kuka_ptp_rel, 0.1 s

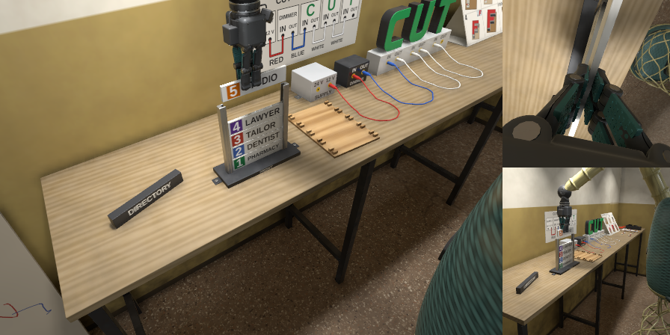R joints 154 -10 10 101 6 -52 -73, 720 -48 270, 0 1 -100, -99 13 0, 7. Torso joints 635. Base. Camera 161 385 613, 60 -45 -66, -64 -77 -5

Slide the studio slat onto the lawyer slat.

PTP_REL {A1 -0.33, A2 -0.03, A3 0.03, A4 0.18, A5 -0.03, A6 0.51, A7 0.04}
GRIP(0.3)
